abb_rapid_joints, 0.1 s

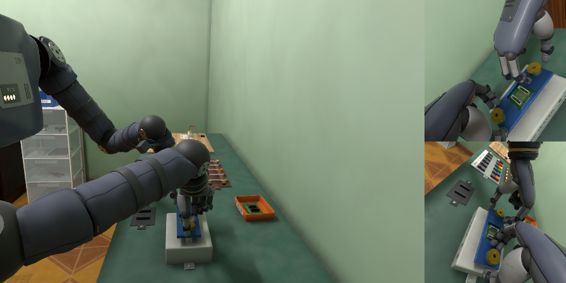R joints 45 28 -54 91 73 -70 -39, 509 -50 89, 0 -1 -100, 11 99 -1, 42, tips 15 18 124, 24 76 125, 6 75 125, -10 41 64, -22 40 58. L joints 27 24 -45 113 16 -82 37, 499 72 91, 0 -1 -100, -97 25 0, 42, tips 15 -19 124, 24 -75 125, 7 -76 125, -10 -40 64, -22 -40 58. Torso joints 754. Base. Camera 519 -660 446, 6 97 -24, 100 -5 4
T_ROB_R: MoveAbsJ [44.6,28.0,-53.6,90.8,72.7,-69.9,-39.3], vmax, fine, tool0;
T_ROB_R: g_MoveTo 41.6;
T_ROB_R: Set_thumb [14.7,18.5,123.9];
T_ROB_R: Set_index [23.7,75.6,125.0];
T_ROB_R: Set_middle [6.2,74.6,124.9];
T_ROB_R: Set_ring [-9.8,40.6,64.3];
T_ROB_R: Set_little [-21.6,39.6,58.1];
T_ROB_L: MoveAbsJ [26.9,24.2,-45.4,112.6,16.0,-81.9,37.2], vmax, fine, tool0;
T_ROB_L: g_MoveTo 41.5;
T_ROB_L: Set_thumb [14.7,-18.7,124.2];
T_ROB_L: Set_index [23.7,-74.8,125.1];
T_ROB_L: Set_middle [6.6,-75.6,125.1];
T_ROB_L: Set_ring [-9.7,-40.5,64.4];
T_ROB_L: Set_little [-21.6,-39.8,57.7];
Set_torso [754.0];
Set_base [0.0,0.0,0.0];

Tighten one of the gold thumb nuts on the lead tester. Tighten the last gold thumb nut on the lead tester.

T_ROB_R: MoveAbsJ [51.2,22.3,-56.4,76.9,86.1,-82.1,-69.6], vmax, fine, tool0;
T_ROB_R: g_MoveTo 41.9;
T_ROB_R: Set_thumb [14.6,18.4,123.9];
T_ROB_R: Set_index [23.7,75.7,124.9];
T_ROB_R: Set_middle [6.1,74.7,124.8];
T_ROB_R: Set_ring [-9.8,40.4,65.0];
T_ROB_R: Set_little [-21.3,39.5,59.0];
T_ROB_L: MoveAbsJ [25.5,14.4,-46.2,110.0,-3.3,-97.8,57.8], vmax, fine, tool0;
T_ROB_L: g_MoveTo 41.8;
T_ROB_L: Set_thumb [14.6,-18.8,124.2];
T_ROB_L: Set_index [23.7,-74.9,125.1];
T_ROB_L: Set_middle [6.6,-76.1,125.2];
T_ROB_L: Set_ring [-9.7,-40.6,66.1];
T_ROB_L: Set_little [-21.5,-39.9,57.8];
Set_base [-0.1,0.0,0.0];
